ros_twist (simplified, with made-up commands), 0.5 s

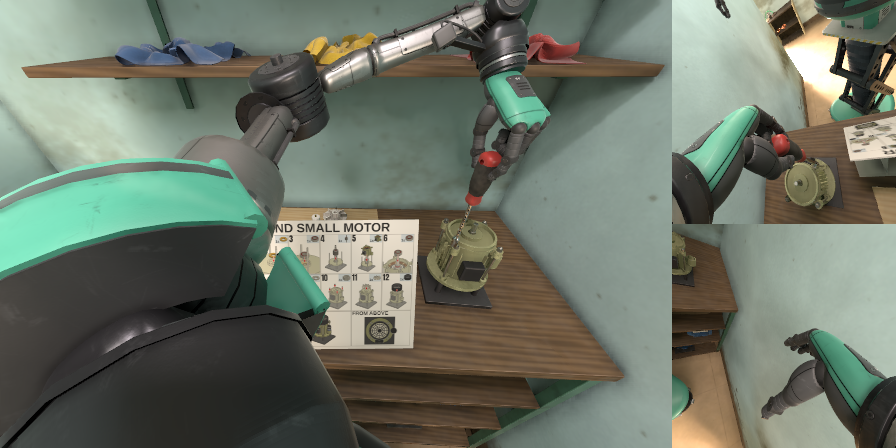R 260 -377 481, 0 0 -100, 99 14 0, 96, tips 15 -12 123, 21 106 124, 4 106 125, -13 107 122, -28 104 102. L 469 250 394, 0 6 -100, 24 97 5, 14, tips 12 -27 124, 16 -67 125, 7 -45 63, -10 -43 56, -22 -42 51. Base. Head 57 39. Camera 52 71 581, 42 65 -63, 84 -55 -1

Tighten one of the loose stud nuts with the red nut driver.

right_twist: {linear: {x: 0.000, y: 0.000, z: 0.000}, angular: {x: 0.00, y: 0.00, z: 0.00}}
right_gripper: {position: 0.096}
right_thumb: {thumb_x: 0.000, thumb_y: 0.000, thumb_z: 0.000}
right_index: {index_x: 0.000, index_y: 0.000, index_z: 0.000}
right_middle: {middle_x: 0.000, middle_y: 0.000, middle_z: 0.000}
right_ring: {ring_x: 0.000, ring_y: 0.000, ring_z: 0.000}
right_little: {little_x: 0.000, little_y: 0.000, little_z: 0.000}
left_twist: {linear: {x: -0.001, y: 0.001, z: -0.002}, angular: {x: -0.34, y: -0.04, z: 2.03}}
left_gripper: {position: 0.000}
left_thumb: {thumb_x: 0.000, thumb_y: 0.000, thumb_z: 0.000}
left_index: {index_x: 0.000, index_y: 0.000, index_z: 0.000}
left_middle: {middle_x: 0.000, middle_y: 0.000, middle_z: 0.000}
left_ring: {ring_x: 0.000, ring_y: 0.000, ring_z: 0.000}
left_little: {little_x: 0.000, little_y: 0.000, little_z: 0.000}
cmd_vel: {linear: {x: 0.000, y: 0.000}, angular: {z: 0.000}}
head: {pan: 0.00, tilt: 0.00}
